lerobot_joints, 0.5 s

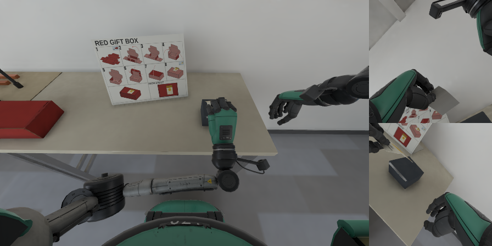R joints 106 95 -100 128 76 -63 24, 418 -334 934, -13 -4 -99, 97 21 -14, 16, tips 15 31 124, 21 62 126, 4 62 125, -12 62 122, -28 65 110. L joints 35 5 -82 104 -83 -84 80, 432 -122 985, 96 1 -27, -27 -1 -96, 0, tips 15 -42 124, 21 -53 125, 4 -52 125, -13 -50 120, -28 -50 110. Torso joints 234. Base. Head 0 45. Camera 138 -1 1277, 60 0 -80, 0 -100 0
{"right_j1.pos": 106.2, "right_j2.pos": 94.8, "right_j3.pos": -99.7, "right_j4.pos": 127.8, "right_j5.pos": 76.4, "right_j6.pos": -62.6, "right_j7.pos": 23.8, "right_grip.pos": 17, "right_thumb_x.pos": 14.7, "right_thumb_y.pos": 31.3, "right_thumb_z.pos": 124.2, "right_index_x.pos": 21.1, "right_index_y.pos": 62.4, "right_index_z.pos": 125.6, "right_middle_x.pos": 4.1, "right_middle_y.pos": 62.5, "right_middle_z.pos": 125.5, "right_ring_x.pos": -12.4, "right_ring_y.pos": 62.4, "right_ring_z.pos": 121.9, "right_little_x.pos": -27.5, "right_little_y.pos": 64.8, "right_little_z.pos": 109.7, "left_j1.pos": 34.7, "left_j2.pos": 4.8, "left_j3.pos": -81.5, "left_j4.pos": 104.4, "left_j5.pos": -82.8, "left_j6.pos": -83.5, "left_j7.pos": 79.9, "left_grip.pos": 0, "left_thumb_x.pos": 15.5, "left_thumb_y.pos": -41.6, "left_thumb_z.pos": 123.5, "left_index_x.pos": 20.9, "left_index_y.pos": -52.7, "left_index_z.pos": 125.0, "left_middle_x.pos": 4.4, "left_middle_y.pos": -52.2, "left_middle_z.pos": 125.0, "left_ring_x.pos": -12.6, "left_ring_y.pos": -49.9, "left_ring_z.pos": 120.5, "left_little_x.pos": -27.6, "left_little_y.pos": -50.4, "left_little_z.pos": 109.5, "t1.pos": 233.7, "forward.pos": 0.0, "left.pos": 0.0, "turn_left.pos": 0.0, "pan.pos": 0.1, "tilt.pos": 45.0}

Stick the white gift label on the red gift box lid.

{"right_j1.pos": 106.2, "right_j2.pos": 94.8, "right_j3.pos": -99.7, "right_j4.pos": 127.9, "right_j5.pos": 76.4, "right_j6.pos": -62.7, "right_j7.pos": 23.9, "right_grip.pos": 17, "right_thumb_x.pos": 14.7, "right_thumb_y.pos": 30.3, "right_thumb_z.pos": 124.5, "right_index_x.pos": 21.1, "right_index_y.pos": 62.3, "right_index_z.pos": 125.9, "right_middle_x.pos": 4.1, "right_middle_y.pos": 62.4, "right_middle_z.pos": 125.5, "right_ring_x.pos": -12.4, "right_ring_y.pos": 62.4, "right_ring_z.pos": 122.0, "right_little_x.pos": -27.6, "right_little_y.pos": 64.7, "right_little_z.pos": 109.6, "left_j1.pos": 37.3, "left_j2.pos": 22.8, "left_j3.pos": -74.8, "left_j4.pos": 114.5, "left_j5.pos": -76.1, "left_j6.pos": -77.4, "left_j7.pos": 86.1, "left_grip.pos": 0, "left_thumb_x.pos": 16.3, "left_thumb_y.pos": -52.0, "left_thumb_z.pos": 119.7, "left_index_x.pos": 20.2, "left_index_y.pos": -46.1, "left_index_z.pos": 122.2, "left_middle_x.pos": 4.8, "left_middle_y.pos": -47.6, "left_middle_z.pos": 122.4, "left_ring_x.pos": -12.6, "left_ring_y.pos": -49.8, "left_ring_z.pos": 120.4, "left_little_x.pos": -27.6, "left_little_y.pos": -51.2, "left_little_z.pos": 109.5, "t1.pos": 233.8, "forward.pos": 0.1, "left.pos": 0.0, "turn_left.pos": 0.0, "pan.pos": 0.0, "tilt.pos": 45.0}
